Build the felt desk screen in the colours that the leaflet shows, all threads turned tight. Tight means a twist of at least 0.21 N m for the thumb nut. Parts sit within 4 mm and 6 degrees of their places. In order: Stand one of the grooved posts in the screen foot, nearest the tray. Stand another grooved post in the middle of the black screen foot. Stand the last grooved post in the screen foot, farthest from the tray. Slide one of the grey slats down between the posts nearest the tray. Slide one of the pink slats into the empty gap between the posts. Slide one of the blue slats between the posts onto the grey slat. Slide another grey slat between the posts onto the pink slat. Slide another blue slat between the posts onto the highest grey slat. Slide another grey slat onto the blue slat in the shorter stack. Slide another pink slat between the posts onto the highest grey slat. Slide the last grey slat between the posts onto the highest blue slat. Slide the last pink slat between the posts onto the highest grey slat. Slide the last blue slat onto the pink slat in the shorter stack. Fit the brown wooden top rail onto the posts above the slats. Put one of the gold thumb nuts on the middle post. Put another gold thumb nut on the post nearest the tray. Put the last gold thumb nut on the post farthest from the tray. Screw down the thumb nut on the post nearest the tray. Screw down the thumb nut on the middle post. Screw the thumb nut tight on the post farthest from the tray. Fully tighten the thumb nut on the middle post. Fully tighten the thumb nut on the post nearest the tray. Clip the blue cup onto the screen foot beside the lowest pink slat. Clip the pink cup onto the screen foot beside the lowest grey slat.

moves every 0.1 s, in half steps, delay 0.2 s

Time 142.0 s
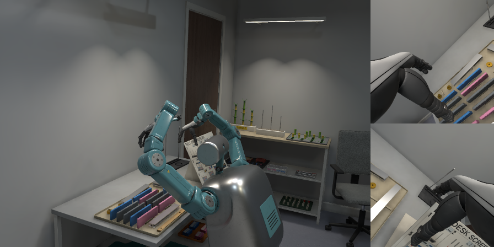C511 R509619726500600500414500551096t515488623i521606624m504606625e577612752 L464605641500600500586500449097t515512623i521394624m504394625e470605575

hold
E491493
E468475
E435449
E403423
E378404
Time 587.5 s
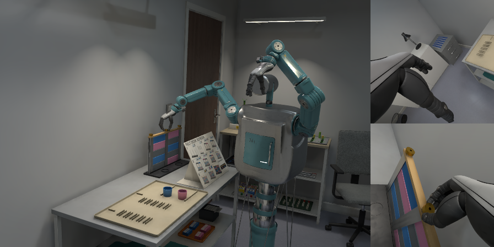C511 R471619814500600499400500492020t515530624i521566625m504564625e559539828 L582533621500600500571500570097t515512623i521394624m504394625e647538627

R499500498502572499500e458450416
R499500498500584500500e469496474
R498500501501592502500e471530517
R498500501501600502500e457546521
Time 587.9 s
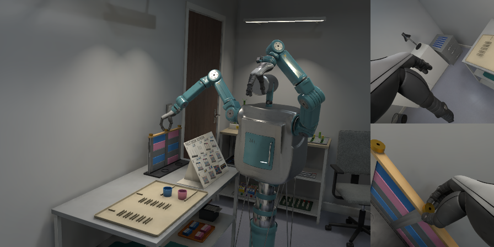C511 R471619813501600500409501542019t515530624i521566625m503564625e551528812 L582533621500600500571500570097t515512623i521394624m504394625e647538627

R498498501500604500500
R497498502500604500500
R498498501500602500500
R498498501500604500500
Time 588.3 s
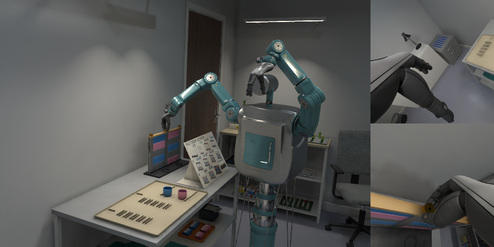C511 R471619813500600500460500592020t515530624i521565625m503564625e539535811 L582533621500600500571500570097t515512623i521394624m504394625e647538627

R497498502500604500500
R498498501502606499500e438542450
R499498503500608500500
R498498501500610500500
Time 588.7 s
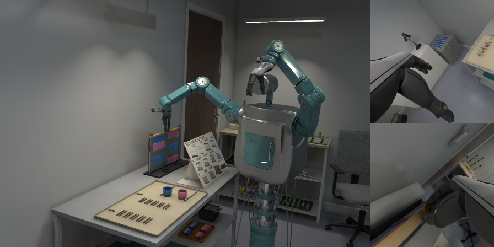C511 R471619814500600500534500594020t515530624i521565625m503564625e526543802 L582533621500600500571500570097t515512623i521394624m504394625e647538627

R499498503500604500500
R499498503500586500500
R499498503501570502500
R499498503500564500500e479550480
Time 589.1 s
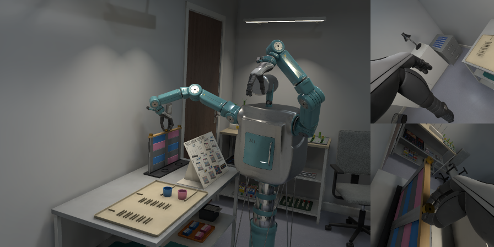C511 R471619814500600500590500543020t515530624i521565625m503564625e516557797 L582533621500600500571500570097t515512623i521394624m504394625e647538628

R499498503500542500500
R498498501503516501500
hold
hold
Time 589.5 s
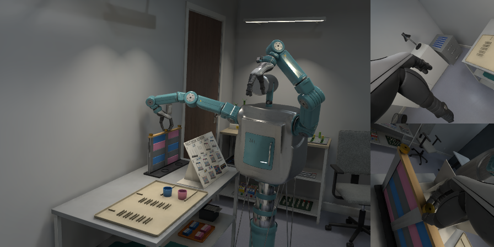C511 R471619814500600500600500507020t515530624i521565625m503564625e513564795 L582533621500600500571500570097t515512623i521394624m504394625e647538627

R498498501500498500500t502512497i500492499m501496499
R500498500500496500500t501505499i500497500m500498500
R500498500500494500500t500499500i500500499m500501500
R499498503498490501500t500499500i500501499
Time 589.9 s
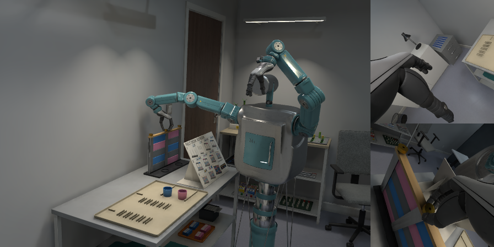C511 R471619814500600501600500508021t515530624i521566626m503565625e513564795 L582533621500600500571500570097t515512623i521394624m504394625e647538627

R499498503500478500500t500498500i500502500m500502500
R500498500500462500500t500498500i500502500m500502500e512460493
R499498498500432500500t500495500i500504500m500505499
R501498497500404500500t500494500i500504500m500506500
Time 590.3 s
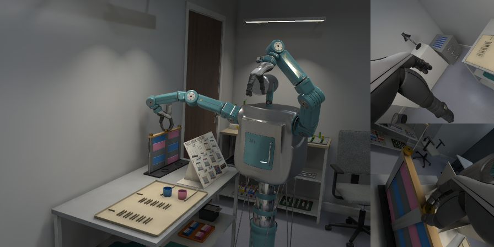C511 R470619814500600500596500529025t515527624i521568625m503567625e514559794 L582533621500600500571500570097t515512623i521394624m504394625e647538627

R502498499500390500500
R502498499500388500500m501502500e554422517
R502500499500388500500
R502502499500388500500
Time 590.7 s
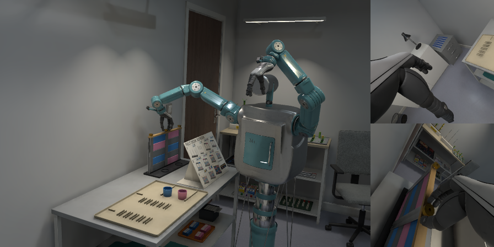C511 R470618814500600500554500584035t515522624i521572625m503572625e524542796 L582533621500600500571500570097t515512623i521394624m504394625e647538627

R503502498500388500500e569462562
R502500499500388500500
R502500499500388500500
R502500499500388500500
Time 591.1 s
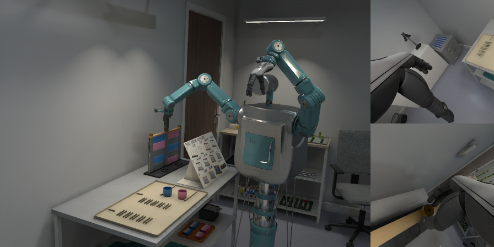C511 R471618814500600500475500597035t515522624i521572625m504572625e538533808 L582533621500600500571500570097t515512623i521394624m504394625e647538627

R501500497498388501500e574498559
R502500499498392501500
R501500502500404500500
R498500501500416500500e543544558
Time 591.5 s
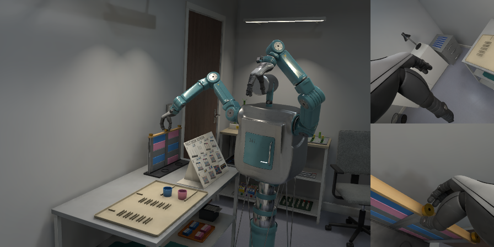C511 R471618813500600500412500548035t515522624i521572625m504572625e553533820 L582533621500600500571500570097t515512623i521394624m504394625e647538627

R498500501500426500500e537572571
R500500500500430500500
R500500500500432500500
R500500500500434500500
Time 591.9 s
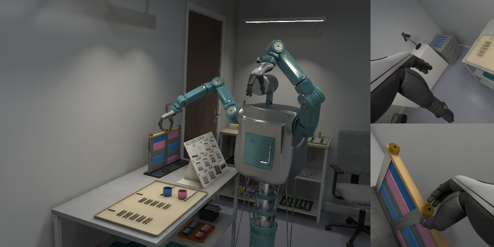C511 R471618814500600499400500493035t515522624i521572625m504572625e561546834 L582533621500600500571500570097t515512623i521394624m504394625e647538627

R500500500502432499500
R500500500503428501500
R500500500501420502500
R499498503500414500500
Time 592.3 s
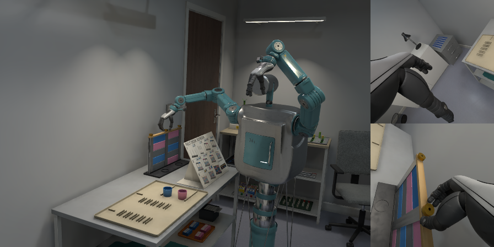C511 R471619814500600500420500440035t515522624i521572625m504572625e560563841 L582533621500600500571500570097t515512623i521394624m504394625e647538627

R498498501500408500500
R498500501501404502500
R498500501503404501500
R499502503502408499500
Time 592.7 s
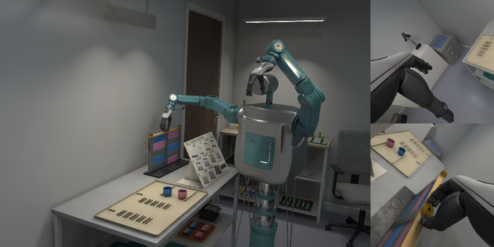C511 R471618814500600499467499406035t515522624i521572625m504572625e546574837 L582533621500600500571500570097t515512623i521394624m504394625e647538627

R501504502502432499500
R500506500502460499500
R501502502502482499500
hold
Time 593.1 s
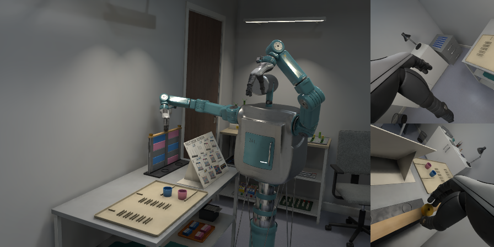C511 R471619814500600499518499402035t515522624i521572625m504572625e531578827 L582533621500600500571500570097t515512623i521394624m504394625e647538627

hold
hold
R500502500503502501500t500505500i500496500m500496500
hold
R500500500500502500500i500496500m500496500
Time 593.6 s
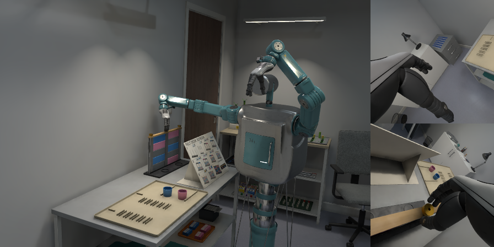C511 R471619814500600499519499402035t515522624i521572625m504572625e531579826 L582533621500600500571500570097t515512623i521394624m504394625e647538627

R500500500500504500500t500504500i500496500m500496500
R500500500500506500500t500503500i500496500m500496500
R501500502500512500500t500504500i500496500m500496500
R502500499500522500500t500498500i500501500m500496500
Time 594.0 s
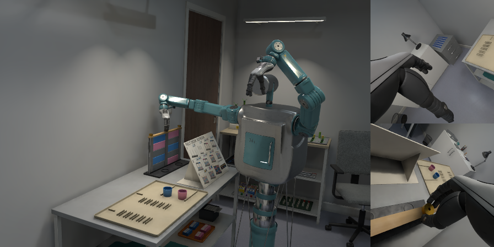C511 R471619814500600500516500401024t515527624i521566625m504566625e532578827 L582533621500600500571500570097t515512623i521394624m504394625e647538627

R500500500500536500500t501501500i500499500m499500500
R501500502500566500500t501507498i500496499m500499499
R501500502500596500500t501513497i499492498m500497499
R503500501500606500500t501516496i499489497m501496499e600454548
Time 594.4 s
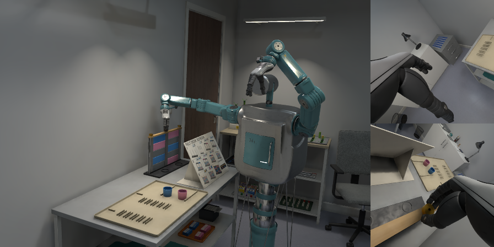C511 R471619814500600501487501401022t515528624i521566625m504565625e540575833 L582533621500600500571500570097t515512623i521394624m504394625e647538627

R502500499498602501500t502514496m500496499
R501500497498592501500t503513496i499488496m500495498
R501500497498584501500t504513496i499489497
R500500500500578500500
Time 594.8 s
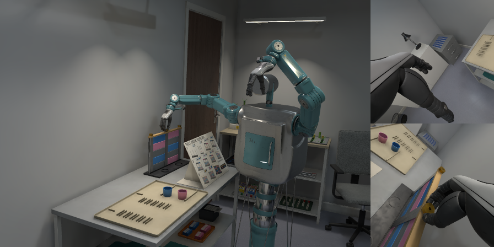C511 R471619814501600501429501430019t513531624i521565625m504564625e558565840 L582533621500600500571500570097t515512623i521394624m504394625e647538627

R500498500501574502500e510398462
R500498500501570502500
R500498500500566500500
R500498500500566500500e460390392
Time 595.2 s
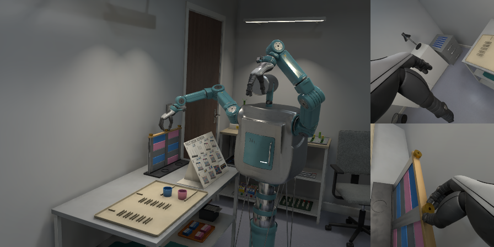C511 R471619814500600500401500485019t515531624i521566625m504563625e561545833 L582533621500600500571500570097t515512623i521394624m504394625e647538627

R499498498501568502500e447400374
R500500496500574500500t502512497m500498499e453442404
R499500498498582501500t502510497i500490497e470490464
R497500499498588501500t503511497i500489497m501497499e475522508
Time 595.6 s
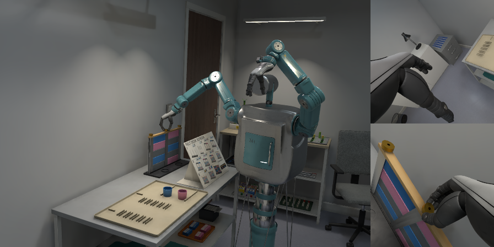C511 R471619813501600501404500527019t515530624i521566625m504563624e551526811 L582533621500600500571500570097t515512623i521394624m504394625e647538627

R497500499501596502500t503513497i500488497m501496499e462542522
R497498499501604502500t503514496i499489497
R497498499500606500500
R497498499500604500500t504515496m500497499
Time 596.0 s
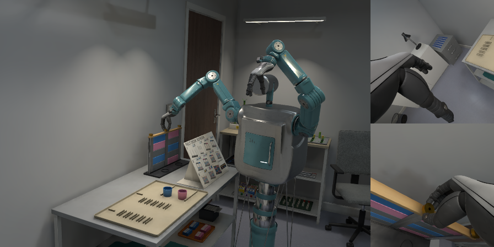C511 R471619813500600500440500580019t514530624i522565625m504563625e543532812 L582533621500600500571500570097t515512623i521394624m504394625e647538627

R498498501500604500500
R498498501498606501500
R498500501498608501500e437548460
R498498501500610500500
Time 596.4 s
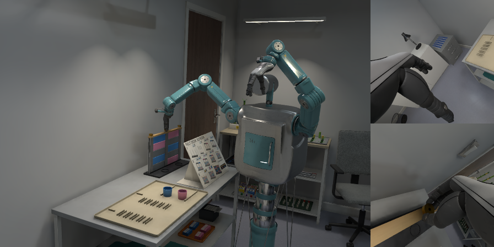C511 R471619814500600501512499599019t513530624i521564625m504563625e529539803 L582533621500600500571500570097t515512623i521394624m504394625e647538627

R498498501499610498500e445564465
R498500501497608499500t506514496
R498498501498592501500
R499498503498576501500
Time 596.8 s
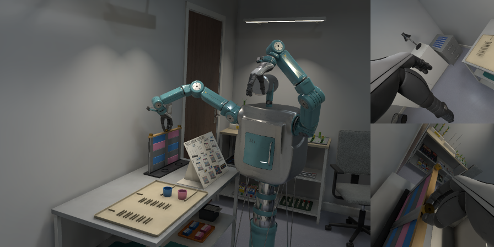C511 R471619814500600501579499561019t513530624i521565625m504563625e518552796 L582533621500600500571500570097t515512623i521394624m504394625e647538627

R499498503498566501500e479554492
R499498503498550501500
R499498503498526501500e490522492
hold
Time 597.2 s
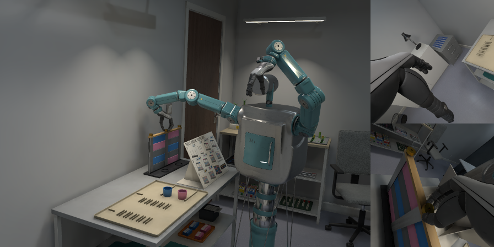C511 R471619814500600501600499508019t515530624i521565626m504563625e513563794 L582533621500600500571500570097t515512623i521394624m504394625e647538627

hold
hold
R499498503498498501500t502507498i500494498m500498499
Rt499500500i500499500m500499500
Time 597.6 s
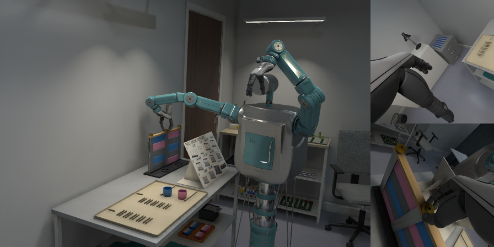C511 R471619814500600501600500504019t515530624i521565626m504563625e513564793 L582533621500600500571500570097t515512623i521394624m504394625e647538627

R499498503498494501500t500499500i500501500m500501500
R499496503498490501500t500498500i500502500m500502500
R499496503498478501500t501498500i500502500m500503500
R498498501498462501500t501497500i500503500m500503500
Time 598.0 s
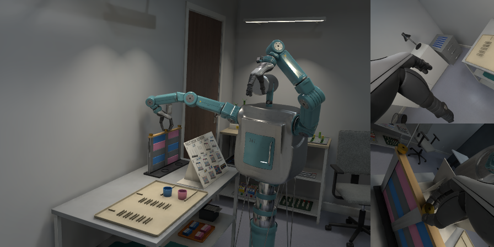C511 R471619814500600501600500509023t514528624i521567626m504565625e513563793 L582533621500600500571500570097t515512623i521394624m504394625e647538627

R499498498498432501500t501494500i500505500m500507500
R499498498500404500500m500508500
R502498499500390500500m500506500e545412502
R502498499500388500500m500501500
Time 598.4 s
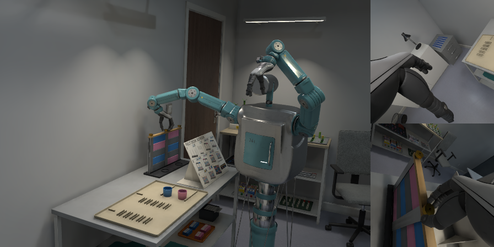C511 R470618814500600500579500562035t515523624i522572626m504573625e518551793 L582533621500600500571500570097t515512623i521394624m504394625e647538627

R503500498499388498500
R502502499500388500500e564450550
R502502499500394500500e567472574
R502500499500400500500
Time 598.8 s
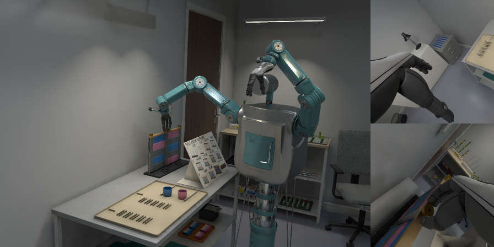C511 R471618814500600500508500600036t515522624i522573626m504572625e530536799 L582533621500600500571500570097t515512623i521394624m504394625e647538627

R502500499500400500500
R502500499500398500500
R502500499500396500500
R502500499498396501500
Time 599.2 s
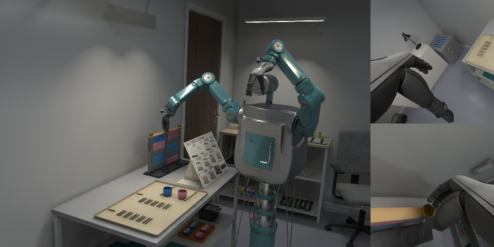C511 R471618813500600500438500578036t515522624i522573626m504572625e544532813 L582533621500600500571500570097t515512623i521394624m504394625e647538627

R500500500498406501500e556510548
R501500502500416500500
R499498503500422500500e539548558
R498498501500426500500e540588581
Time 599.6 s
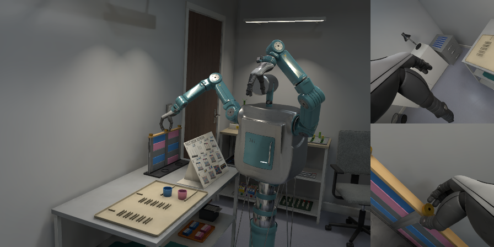C511 R471618813500600500404500529036t515522624i522573626m504572625e556535823 L582533621500600500571500570097t515512623i521394624m504394625e647538627

R500502500500430500500
R500502500500434500500
R500500500502434499500
R500500500502430499500
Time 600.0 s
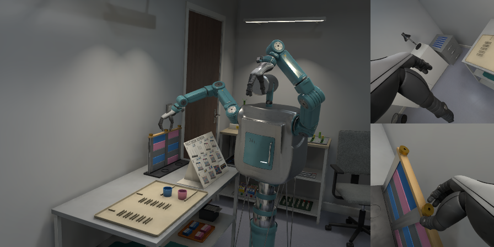C511 R471619814500600499404500473036t515522624i522573626m504572625e562553837 L582533621500600500571500570097t515512623i521394624m504394625e647538627

R500500500501422502500
R498500501501416502500
R498500501500408500500
R498498501500400500500
